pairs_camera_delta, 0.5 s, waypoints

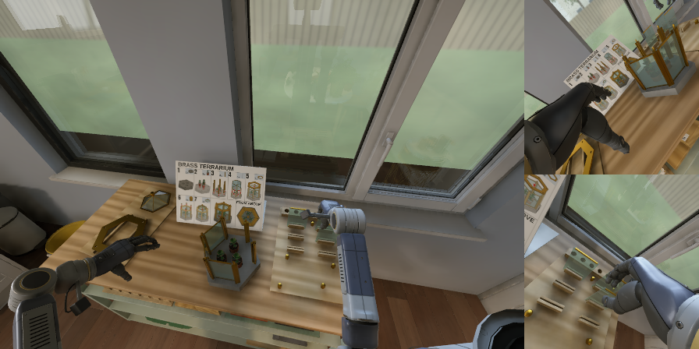R 224 174 723, 1 68 74, 16 -73 66, 24, tips 15 27 125, 24 66 125, 7 66 125, -10 40 66, -21 40 59. L -390 281 634, 19 53 83, -54 76 -36, 96, tips 15 12 123, 21 -106 124, 4 -106 125, -13 -107 122, -28 -104 102. Base. Camera 802, 0 -76 -65

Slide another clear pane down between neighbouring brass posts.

R: position x=+56 y=+6 z=+34 rotation rx=-0.1 ry=+0.3 rz=-0.4 grip=-1 thumb thumb_x=+0 thumb_y=+0 thumb_z=+0 index index_x=+0 index_y=+0 index_z=+0 middle middle_x=+0 middle_y=+0 middle_z=+0 ring ring_x=+0 ring_y=+0 ring_z=+0 little little_x=+0 little_y=+0 little_z=+0 | L: position x=+0 y=+0 z=+0 rotation rx=+0.1 ry=+0.0 rz=+0.0 | base forward=+0 left=+0 turn_left=+0.0
